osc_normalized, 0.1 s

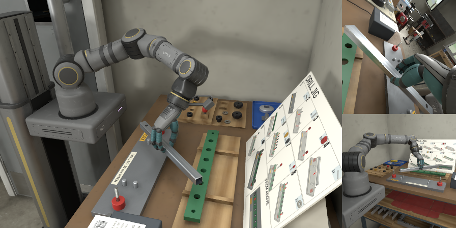R 474 -205 98, 0 0 -100, -65 -76 0, 15, tips 14 26 104, 20 54 105, 5 53 105. Base. Camera 666 -793 534, -25 84 -48, 96 26 -4

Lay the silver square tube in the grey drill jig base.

[-0.032, -0.001, 0.001, -0.001, 0.001, -0.114, 0.99, 0.000, 0.000, 0.000, 0.000, 0.000, 0.000, 0.000, 0.000, 0.000, 0.000, 0.000, 0.000]
